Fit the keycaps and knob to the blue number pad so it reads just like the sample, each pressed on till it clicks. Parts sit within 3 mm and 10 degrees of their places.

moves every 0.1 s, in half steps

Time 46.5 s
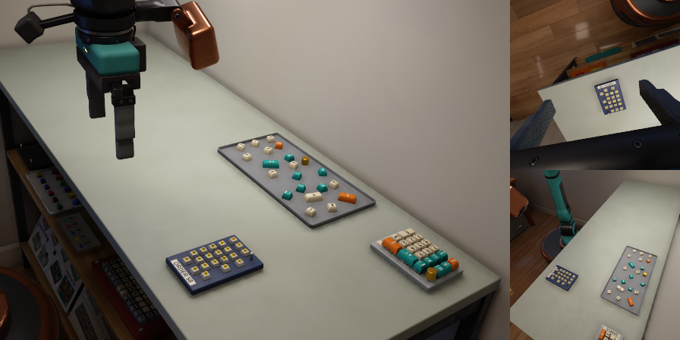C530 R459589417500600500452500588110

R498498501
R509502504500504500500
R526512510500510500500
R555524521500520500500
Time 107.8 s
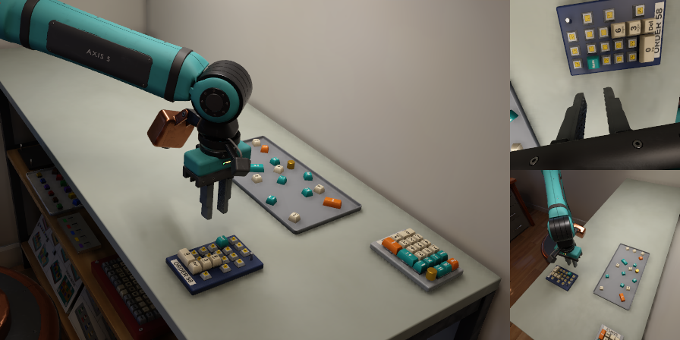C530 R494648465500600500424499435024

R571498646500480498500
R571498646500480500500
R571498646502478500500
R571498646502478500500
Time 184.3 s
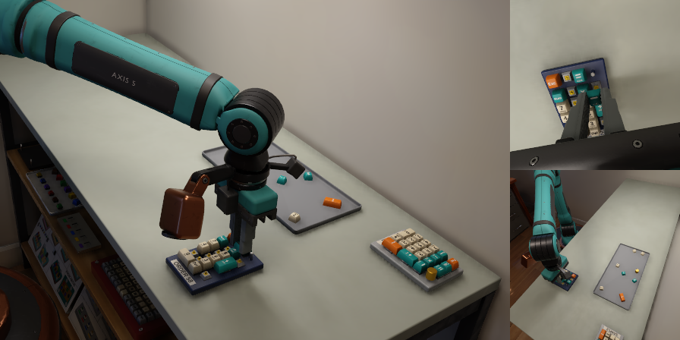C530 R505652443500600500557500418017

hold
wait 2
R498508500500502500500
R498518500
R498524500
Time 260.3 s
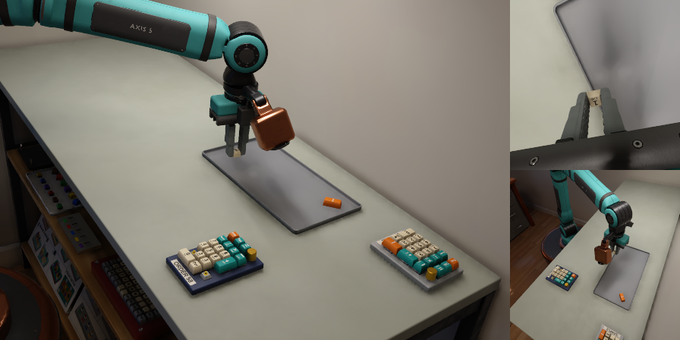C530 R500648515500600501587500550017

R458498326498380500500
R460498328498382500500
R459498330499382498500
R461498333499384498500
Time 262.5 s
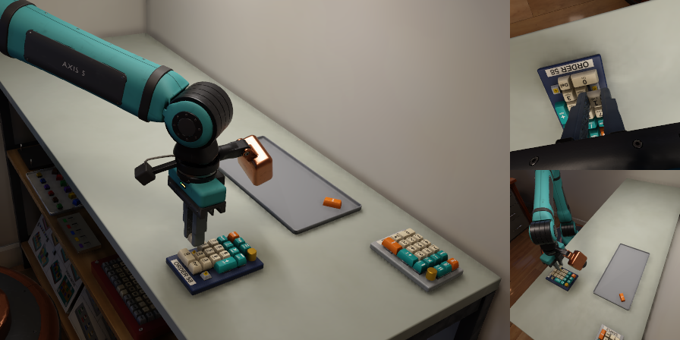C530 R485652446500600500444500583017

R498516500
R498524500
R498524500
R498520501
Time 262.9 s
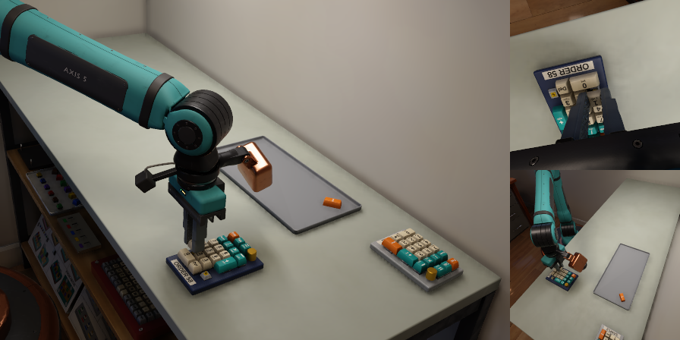C530 R486656446499600500444500583017

R498512501
hold
hold
hold
R498500501500498498510
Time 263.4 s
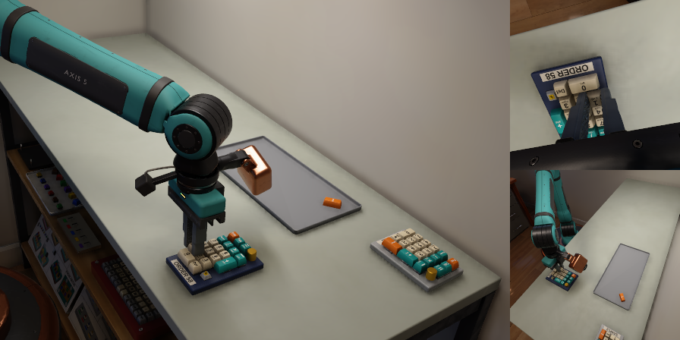C530 R486657446500600500444500583017

R498500501500498498505
hold
R498500501500500500500
R498496501
R498488501
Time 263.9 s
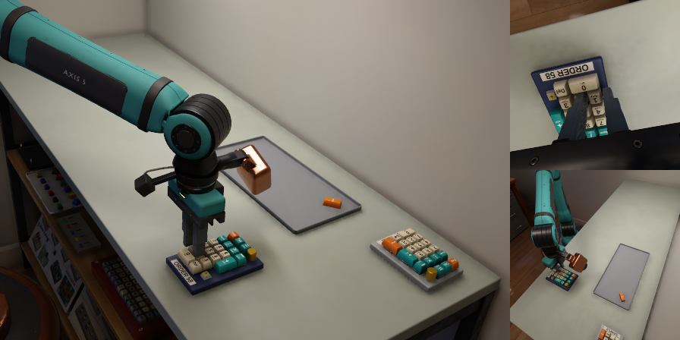C530 R486657446500600500444500583022

R496478501
R496478501
R498484501
hold
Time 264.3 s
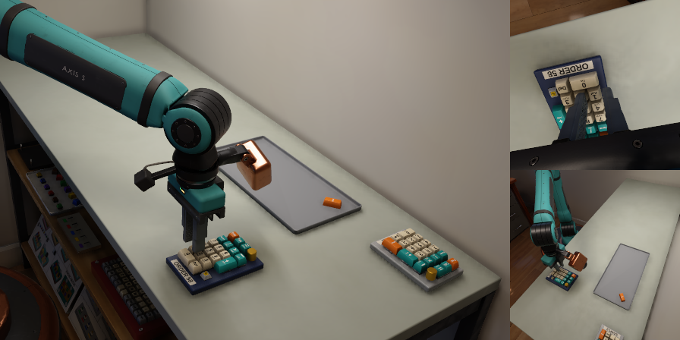C530 R485654446500600500444500583022

hold
hold
R496496499500500500478
hold
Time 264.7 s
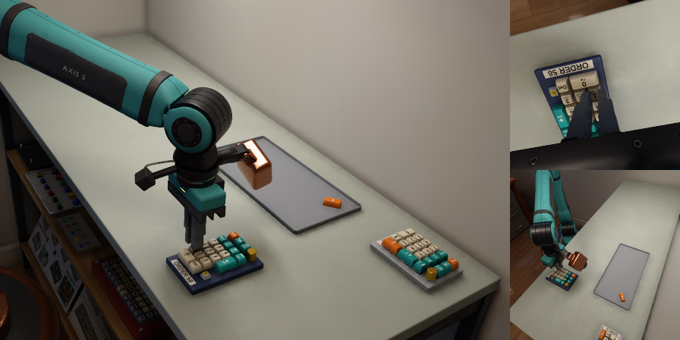C530 R486654446500600500444500583000

hold
R498498501
R498504501
R498516501
R498526501
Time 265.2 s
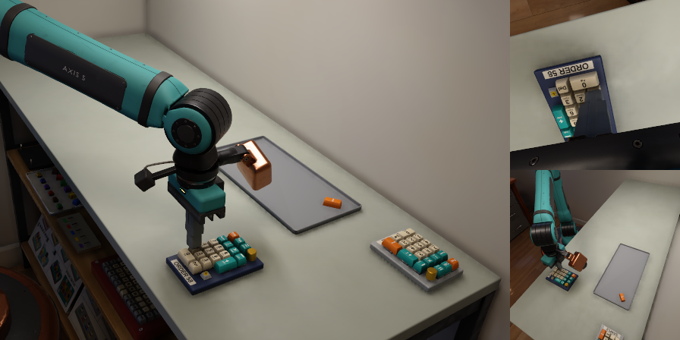C530 R485655446500600500444500583000

R498534501
R498528500
R498526500
hold
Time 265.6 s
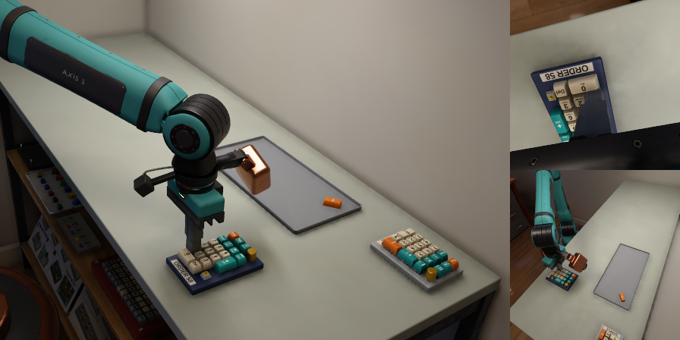C530 R485657446501600500444500583000

hold
R498496501
R499472504500502502500
R509458512500514500500
R524450522500530500500
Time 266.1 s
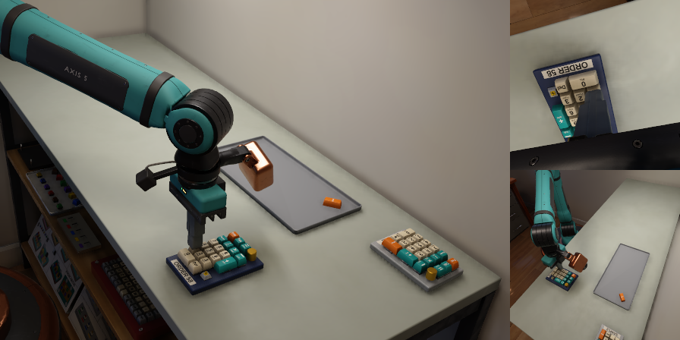C530 R486654447500600500446500584000

R546458540500552500500
R568468553500572500540
R587478567500592500540
R599484578500606498535
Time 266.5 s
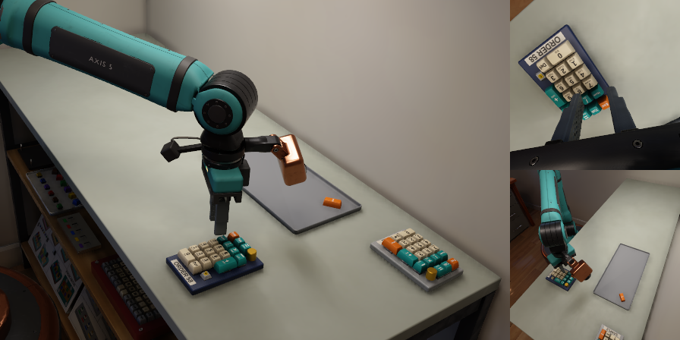C530 R497649455499600500483500598043

R606490584500614498500
R611494587500618498500
R611496587500618500500
R611498587500618500500
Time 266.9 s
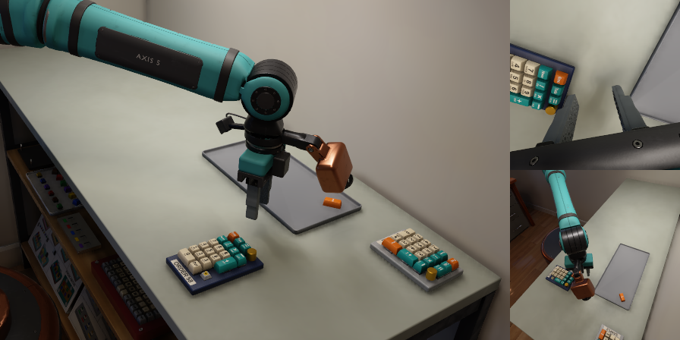C530 R514648469500600500545500590045

R611498586500618500500
R611498586500620500500
R611500587500620500500
R609502587500618500500
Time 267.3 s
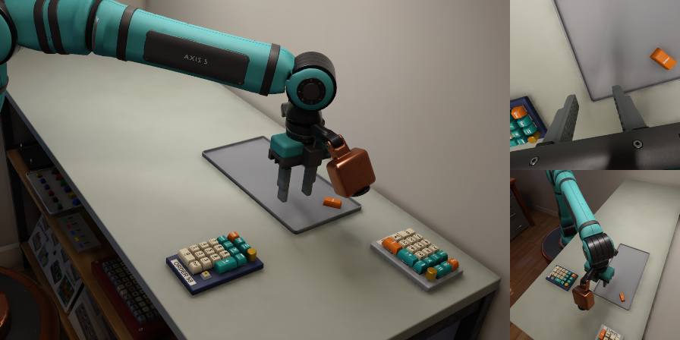C530 R530648480499600500586500551045

R602508581500610498500
R594512573500600498500
R578520561500584500500
R562526549500568500500
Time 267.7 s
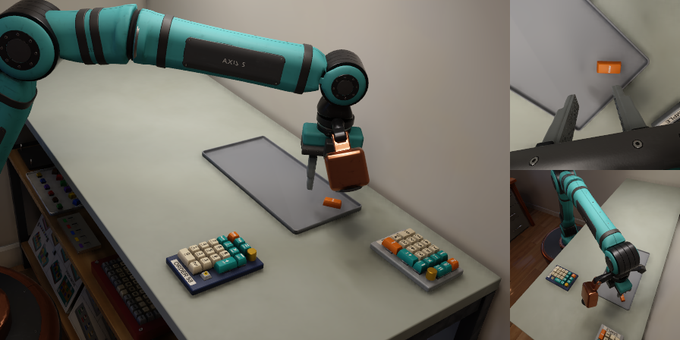C530 R547651494500600500600500492045

R543534535500550500500
R529536525500534500500
R515526514
hold
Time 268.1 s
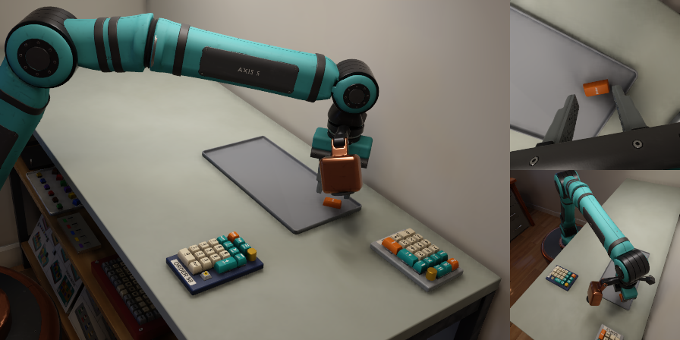C530 R552656497500600500596500474045

hold
hold
hold
R498508501
R498518501
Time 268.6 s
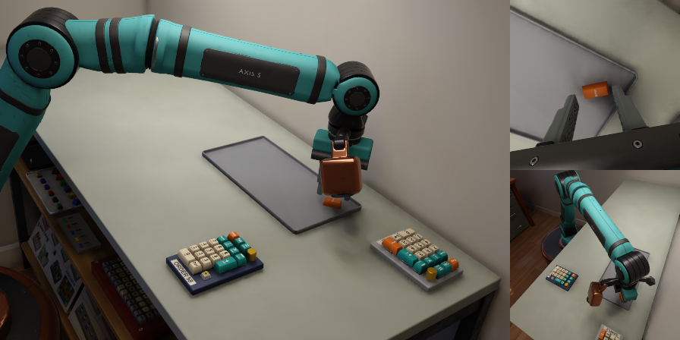C530 R552657498500600500596500473045

R498526501
R498526501
R498520500
hold
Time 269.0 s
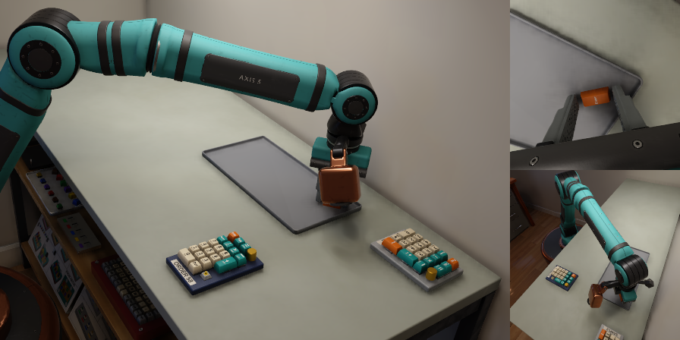C530 R552662498499600500596501473045

hold
R498498501500500498460
R498498501500500498460
R498498501500500498460
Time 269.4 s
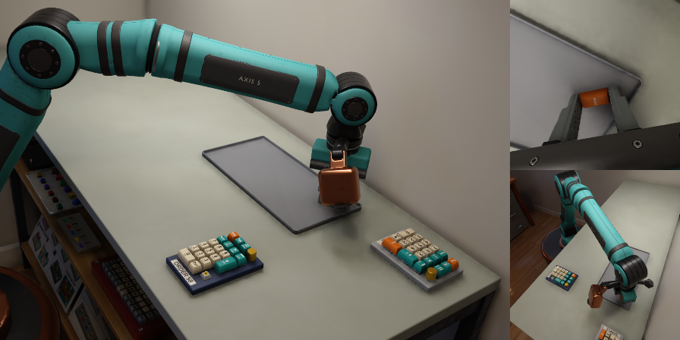C530 R552662498500600500596500473036

R498498501500500500490
R498494500500500500490
R498482500500500500490
R496466499
R489446493500488500500
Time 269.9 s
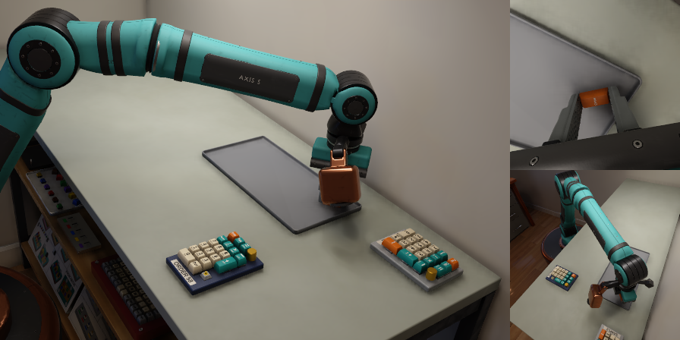C530 R552661497500600500596500473036

R481436485498472500500
R469438472500448500500
R460446462500428500500
R450460451500410500500
